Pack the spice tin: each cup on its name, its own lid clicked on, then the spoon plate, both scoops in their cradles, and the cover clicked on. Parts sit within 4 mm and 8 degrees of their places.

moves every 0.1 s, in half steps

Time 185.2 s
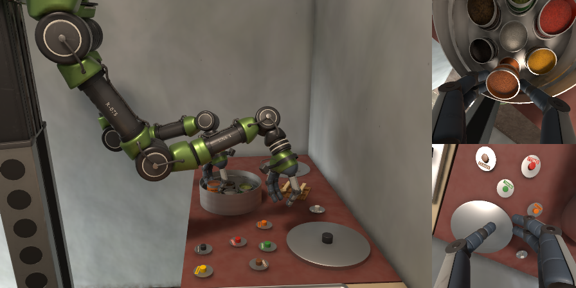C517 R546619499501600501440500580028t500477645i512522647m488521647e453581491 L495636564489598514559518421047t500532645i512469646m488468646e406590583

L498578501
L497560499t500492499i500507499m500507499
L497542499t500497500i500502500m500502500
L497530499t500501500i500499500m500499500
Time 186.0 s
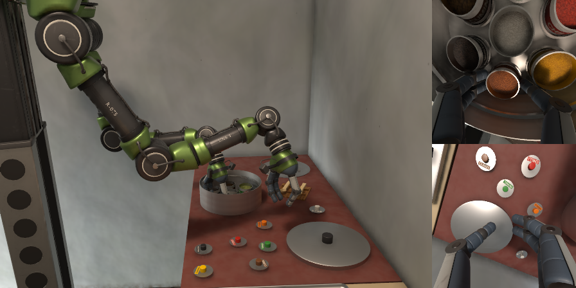C517 R546619499501600501440500580028t500477645i512522647m488521647e453581491 L495648564489598514559518421054t500536645i512465647m488464647e405590583

Lt500502500
hold
R497502506500498500500 L498492501t500502500
R493506516500494500500 L498480501
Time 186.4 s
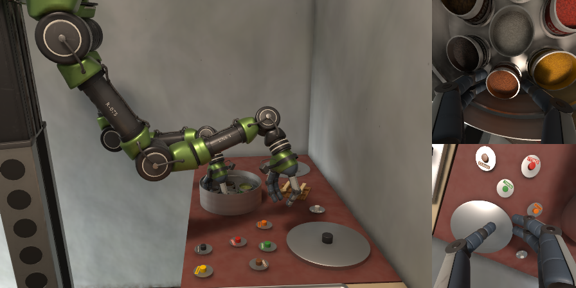C517 R546619499501600501440500580028t500477645i512522647m488521647e453581491 L495648564489598514559518421057t500538645i512464647m488463647e405590583

R484518537500488500500 L498454501
R472532561500478500500 L498424501i500499500
R463544585500468500500 L491398509500498500500
R456554602500460500500 L481386524500496500500
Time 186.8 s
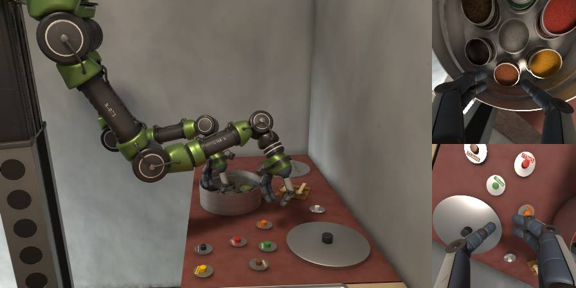C517 R542624509500600500430500571028t500477645i512522647m488521647e450583493 L494636565490599514559517421058t500538645i512463647m488463647e405590583

R457564604500460500500 L464400550500488500500
R462574592500464500500 L443434578500482500500
R471574567500474500500 L425468599502474499500
R481562540 L411488607503472501500
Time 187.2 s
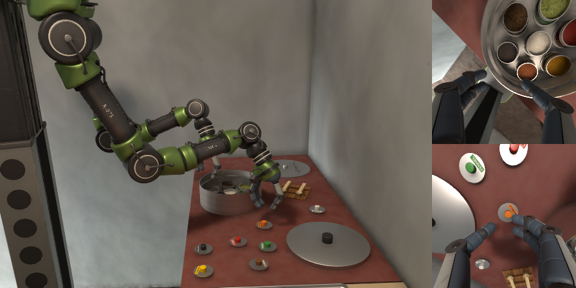C517 R537636523500600500418500557028t500477645i512522647m488521647e444585496 L486625577489599512567517428058t500538645i512463647m488463647e399591586

R490542519 L404494606503470501500
R496522505 L398494600501470502500
L391490593501470502500
L384486583503468501500
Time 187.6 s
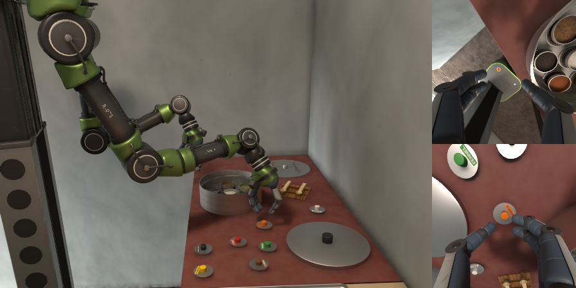C517 R536640525500600500417500556028t500477645i512522647m488521647e443585496 L469624593487599510578517440058t500538645i512463647m488463647e383593587

L379480574503468501500
L374476566503468501500
L375472556503468501500
L380468544503470501500
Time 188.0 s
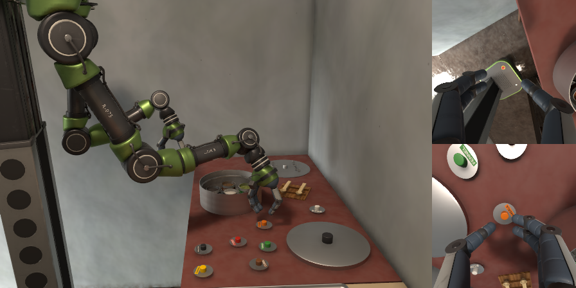C517 R536640525500600500417500556028t500477645i512522647m488521647e443585496 L449620604486599508588517455058t500538645i512463647m488463647e367591582

L397470532503474501500
L423476522501480502500
L450486514501488502500
hold
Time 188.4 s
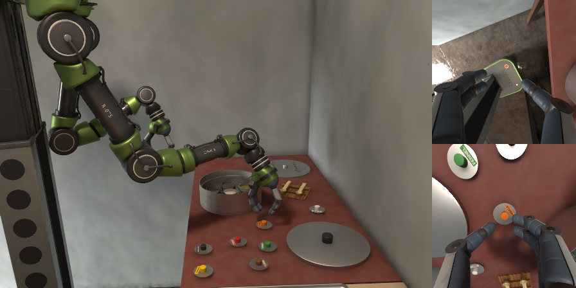C517 R536640525500600500417500556028t500477645i512522647m488521647e444585496 L437616608485599507592517465058t500538645i512463647m488463647e357589575

L489498501501498502500
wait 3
L497498499
hold
hold
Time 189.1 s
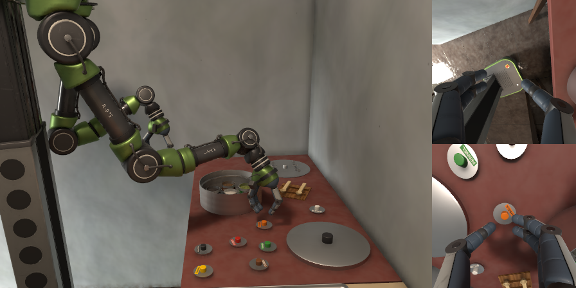C517 R536640525500600500417500556028t500477645i512522647m488521647e444585496 L436616608484598507592518466058t500538645i512463647m488463647e357589574

hold
R497508499500498500500
R498520497t500504500i500496500m500495500
R498540497t500505500i500495500
R498552497t500505500i500495500m500495500
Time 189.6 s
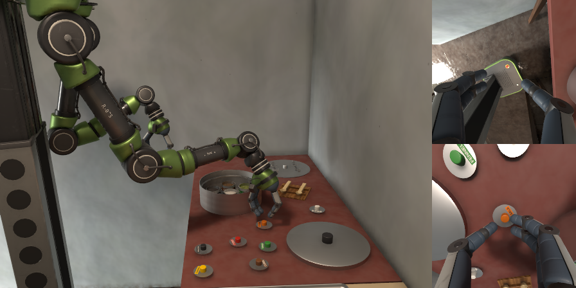C517 R536644524500600500416500555020t500481645i512518647m488518647e443585496 L436616608484598507592518466058t500538645i512463647m488463647e357589574

R498550497t500505500i500495500m500494500
R499540498t500505500i500495500m500495500
R499524498t500505500i500495500m500494500
Rt500505500i500495500m500494500
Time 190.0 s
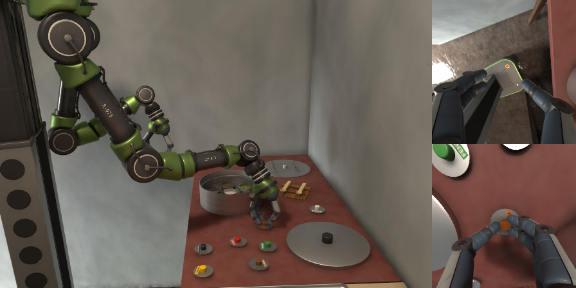C517 R536651524500600500416500555010t500486646i512513647m488512647e444585496 L436616608484598507592518466058t500538645i512463647m488463647e357589574

Rt500501500i500499500m500499500
Rt500506498i500495498m500495498
Rt500511495i500491496m500491496
Rt500515493i500488495m500488495
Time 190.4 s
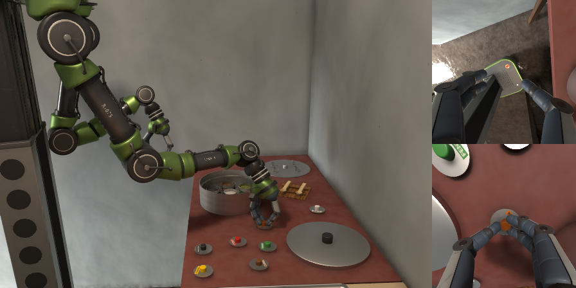C517 R536651524500600500416500555007t500487645i512512646m488511647e444585496 L436616608484598507592518466058t500538645i512463647m488463647e357589574

Ri500489495m500489495
Ri500488495m500488495
Rt500514494
hold
R497494499
R497480499
R497454502500502500500
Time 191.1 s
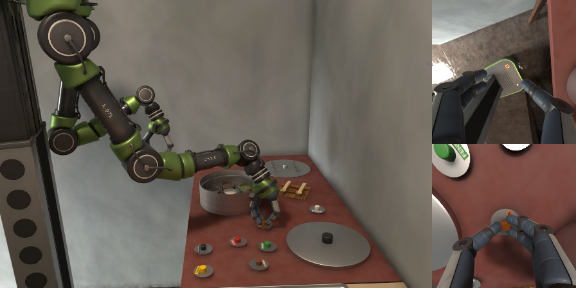C517 R536649524500600500416500555006t500488645i512512646m488511646e444585496 L436616608484598507592518466058t500538645i512463647m488463647e357589574

R492420507500508500500
R480396518500514500500
R463384532500516500500
R441394554
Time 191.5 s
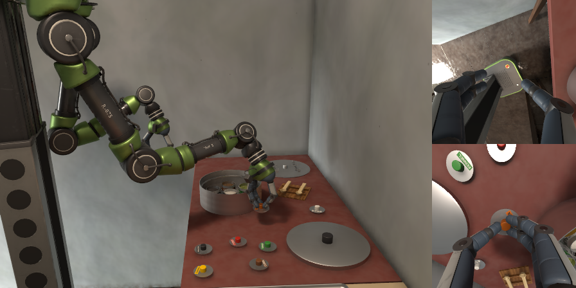C517 R533633527501600500420500561006t500488645i512512646m488511646e443585497 L436616608484598507592518466058t500538645i512463647m488463647e357589574

R422418573499506503500
R406448589
R397474599499498503500
R392490602
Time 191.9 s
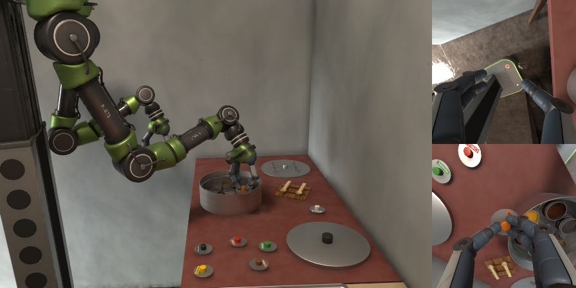C517 R518625542500600500421500561006t500488645i512512646m488511646e438586500 L436616608484598507592518466058t500538645i512463647m488463647e357589574

R392498602500494500500
R394500598500494500500
R400502592501494502500
R415500577501494502500
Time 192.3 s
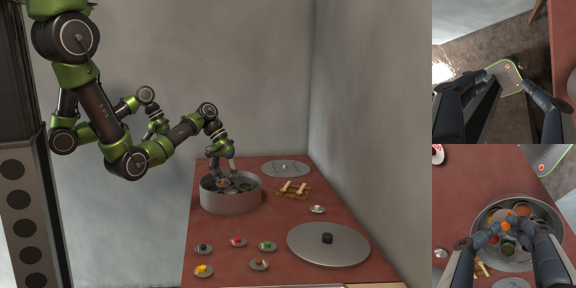C517 R501625558500600500419500559006t500488645i512512646m488511646e432587504 L436616608484598507592518466058t500538645i512463647m488463647e357589574

R435500559
R459500537
R478500517501498502500
hold
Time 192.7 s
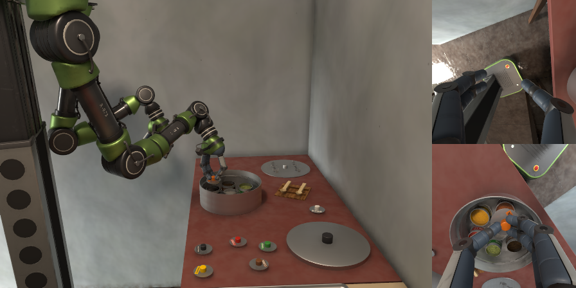C517 R494625564500600500418500557006t500488645i512512646m488511646e429587506 L436616608484598507592518466058t500538645i512463647m488463647e357589574

hold
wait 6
R501498497
hold
hold
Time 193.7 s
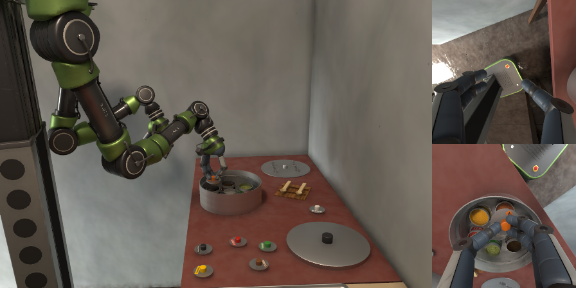C517 R495625564499600500418499557006t500488645i512512646m488511646e429587506 L436616608484598507592518466058t500538645i512463647m488463647e357589574

R502510499498500501500
R502524499497500504500
R503548501496500505500
R503564501497500506500
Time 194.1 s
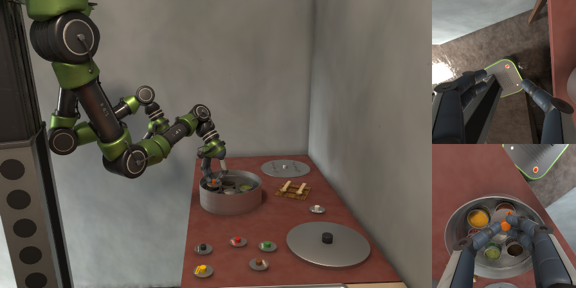C517 R495630564497600498418499557006t500488645i512512646m488511646e430586507 L436616608484598507592518466058t500538645i512463647m488463647e357589574

R503568501
R502560499
R499546498500500500500
R496536497
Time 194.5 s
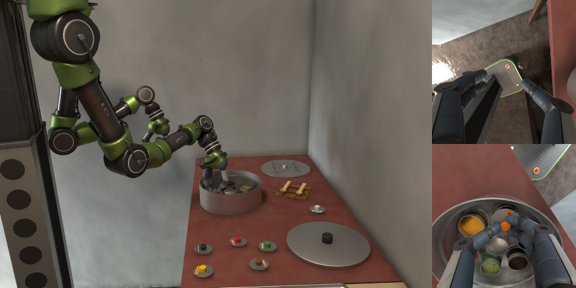C517 R496640564496600498418498557006t500488645i512512646m488511646e431586507 L436616608484598507592518466058t500538645i512463647m488463647e357589574

R496530497
R496528497
R499520498
R499516498
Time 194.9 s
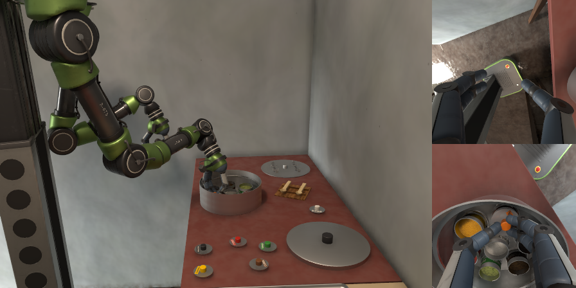C517 R495642564497600498418498557006t500488644i512512646m488510646e430586507 L436616608484598507592518466058t500538645i512463647m488463647e357588574

R499510498
R499502498
R499496498
R499490498
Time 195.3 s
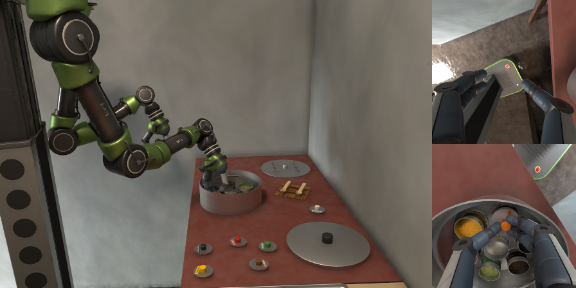C517 R495642564496600498418498557006t500488644i512512646m488510646e430586507 L436616608484598507592518466058t500538645i512463647m488463647e357589574

R498490497
R498490497
hold
hold
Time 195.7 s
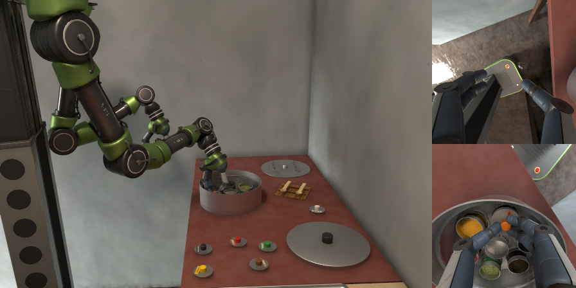C517 R495641564496600498418498557006t500488645i512512646m488511646e430586507 L436616608484598507592518466058t500538645i512463647m488463647e357589574

hold
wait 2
R499502498t500507497i500494498m500494498
R497506499t500501500i500499500m500499500
R497508499t500498500i500501500m500501500
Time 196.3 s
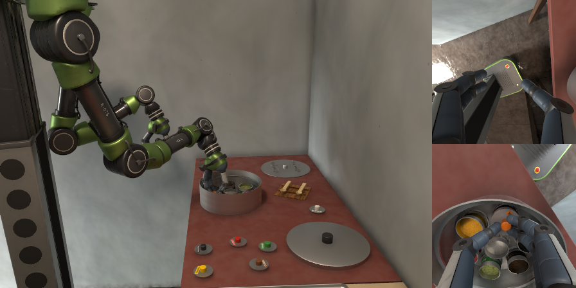C517 R495641564496600497418498557008t500487645i512513647m488512647e430586507 L436616608484598507592518466058t500538645i512463647m488463647e357589574

Rt500497500i500502500m500502500
Rt500497499i500504499m500504499
Rt500497500m500504500
Rt500497500m500504500
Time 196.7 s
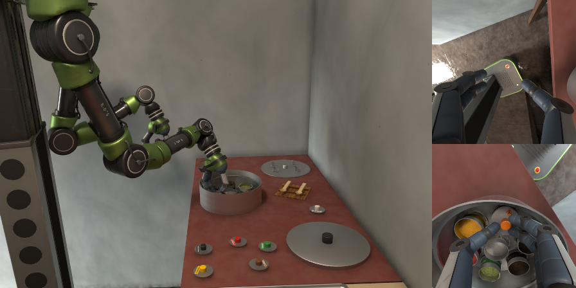C517 R495642564496600498418498557015t500484644i512517646m488514646e430586507 L436616608484598507592518466058t500538645i512463647m488463647e357589574

Ri500501500
R499492498t500492501i500505501m500509501
R499480498t500491501m500510501
R502456492500496500500t500494501m500507501
R503426480499492498500t500499500m500501500
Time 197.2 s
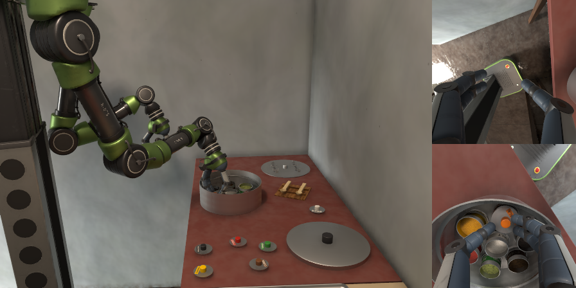C517 R496639564496600498418498557029t500476645i512521647m488523647e430586507 L436616608484598507592518466058t500538645i512463647m488463647e357589574

R510416453498488497500t500501500
R519426419500490496500
R526452387500494496500
R532476368499500494500m500499500
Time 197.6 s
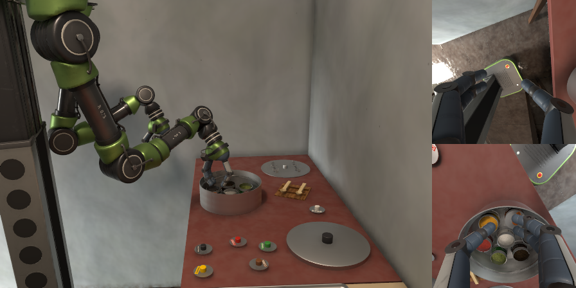C517 R498628554498600497415500552028t500477645i512521647m488522647e428588501 L436616608484598507592518466058t500538645i512463647m488463647e357589574

R534490360499502494500
R536496359499504494500
R536498359499504494500
R534500360499504494500
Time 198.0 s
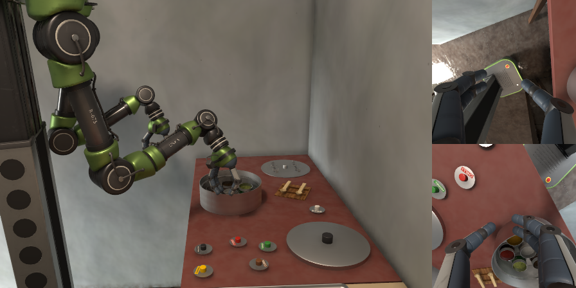C517 R504626531501600497416502554028t500477645i512521647m488522647e423591490 L436616608484598507592518466058t500538645i512463647m488463647e357589574

R534504360499506494500
R535512361499506494500
R531532375497504495500
R524558400497500495500
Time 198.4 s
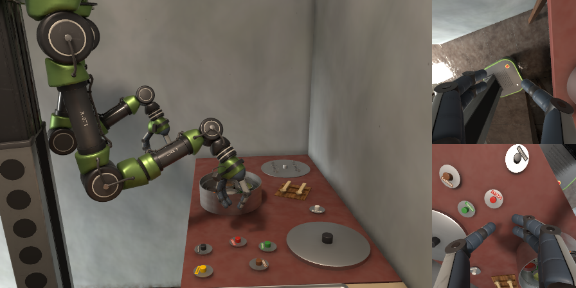C517 R510628509504600497417505556028t500477645i512521647m488522647e418592484 L436616608484598507592518466058t500538645i512463647m488463647e357589574

R515572432497498495500
R507566464
R502546483
R499526494
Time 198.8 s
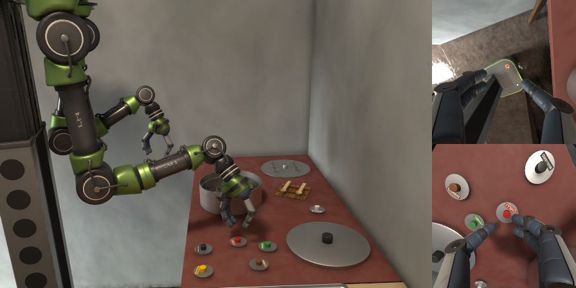C517 R513639500506600496417507555028t500477645i512521647m488522647e415593482 L436616608484598507592518466058t500538645i512463647m488463647e357589574

R499510498
hold
hold
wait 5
R497498502
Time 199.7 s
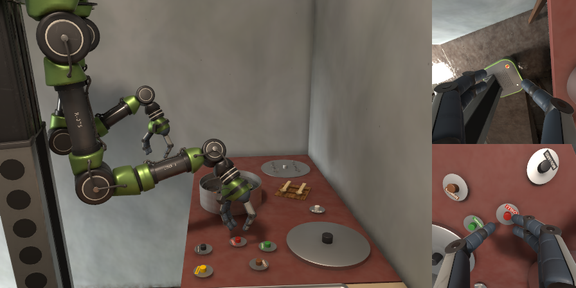C517 R513640500506600496417507555028t500477645i512521647m488522647e414593482 L436616608484598507592518466058t500538645i512463647m488463647e357589574

hold
hold
hold
R497508499
R497520499t500504500i500495500m500496500
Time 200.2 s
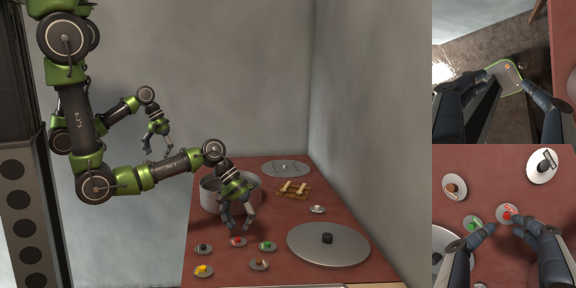C517 R513641500506600496417507555027t500477645i512521647m488521647e414593482 L436616608484598507592518466058t500538645i512463647m488463647e357589574

R496538500500498500500m500495500
R496550500t500504500i500494500m500495500
R496550500t500504500i500494500m500495500
R497540499t500504500i500494500m500495500
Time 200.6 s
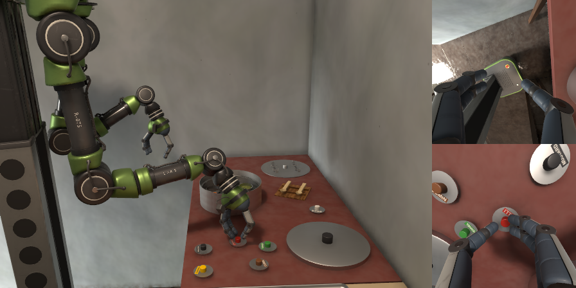C517 R512648500506600496416507555016t500482645i512514647m488515647e414593481 L436616608484598507592518466058t500538645i512463647m488463647e357589574

R497524499t500504500i500494500m500495500
Rt500504500i500494500m500495500
Rt500499500i500494500m500495500
Rt500505498i500496498m500496498
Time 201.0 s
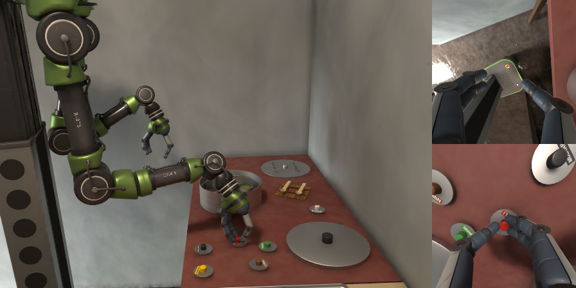C517 R512650500506600496416507555010t500484646i512509648m488511647e414593481 L436616608484598507592518466058t500538645i512463647m488463647e357589574

Rt500511495i500493496m500493496
Rt500516493i500491495m500491495
hold
Ri500490496
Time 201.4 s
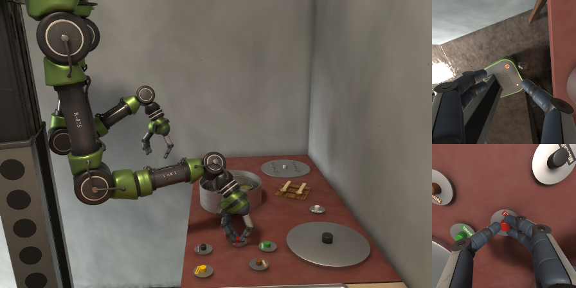C517 R512651500506600496416507554007t500486644i512509646m488511646e414593481 L436616608484598507592518466058t500538645i512463647m488463647e357589574

Rt500513495m500490496
hold
R500492500
R500480500
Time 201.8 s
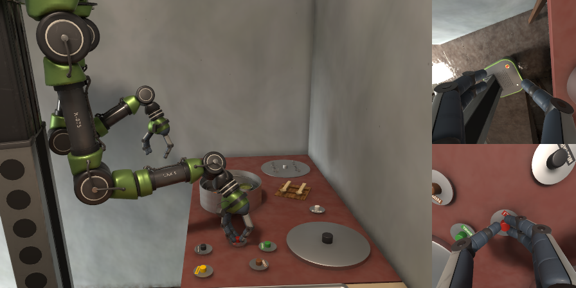C517 R512650500506600496416507554007t500487644i512509646m488511646e414593481 L436616608484598507592518466058t500538645i512463647m488463647e357589574

R501454502500496500500
R501422506500488500500
R503398521500478500500
R507384544501466502500
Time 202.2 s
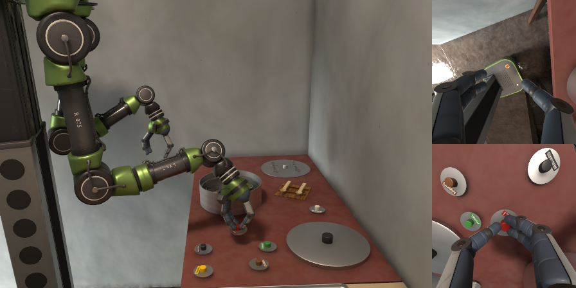C517 R513638502506600496413507548006t500487644i512509646m488511646e414593481 L436616608484598507592518466058t500538645i512463647m488463647e357589574

R513394573500456500500
R522416600500450500500
R526446621500446500500
R529472635503444501500
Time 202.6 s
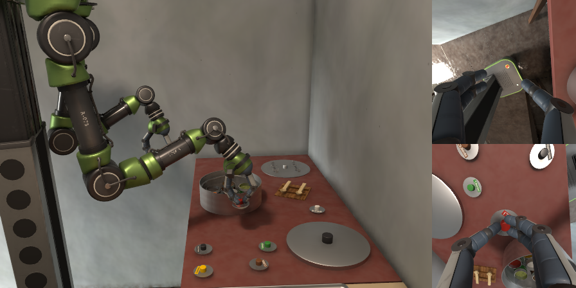C517 R516625518507600498403507522006t500487644i512509646m488511646e420592485 L436616608484598507592518466058t500538645i512463647m488463647e357589574

R528488640503444501500
R529496642503444501500
R528498640502446499500
R529500642502448499500
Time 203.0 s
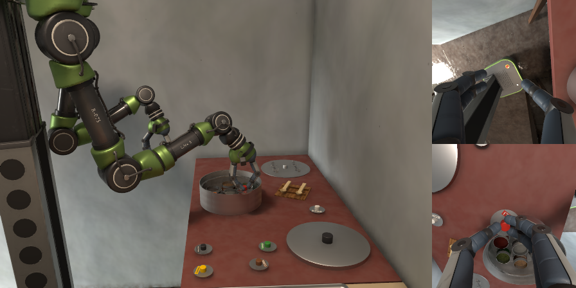C517 R521624541507600500401507491006t500487644i512509646m488511646e429590492 L436616608484598507592518466058t500538645i512463647m488463647e357589574

R529500637502452499500
R527500631502454499500
R523500611502462499500
R516500583503472501500
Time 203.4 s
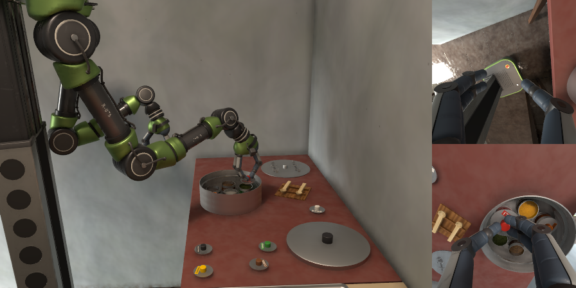C517 R526625562506600501406507467006t500487644i512509646m488511646e438586502 L436616608484598507592518466058t500538645i512463647m488463647e357589574

R509500552503484501500
hold
hold
R500500500502500499500
R499500498
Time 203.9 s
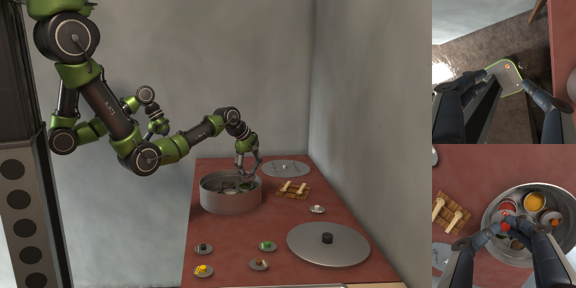C517 R527625567506600503407507463006t500487644i512509646m488511646e441584505 L436616608484598507592518466058t500538645i512463647m488463647e357589574

hold
hold
hold
R499510498497500504500
R499524498496500505500
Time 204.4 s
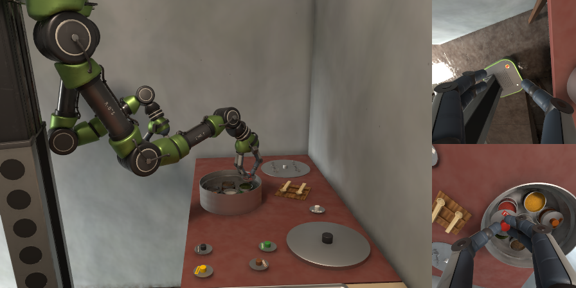C517 R527625567506600503407507463006t500487644i512509646m488511646e441584505 L436616608484598507592518466058t500538645i512463647m488463647e357589574

R499548498493500508500
R497566499495500507500
R497570499
R497562499
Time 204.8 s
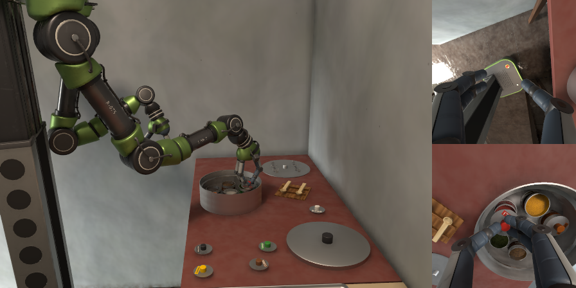C517 R527634567502600500407501463006t500487644i512509646m488511646e442583506 L436616608484598507592518466058t500538645i512463647m488463647e357589574

R499548498
R499536498500500500500
R499530498
R499528498
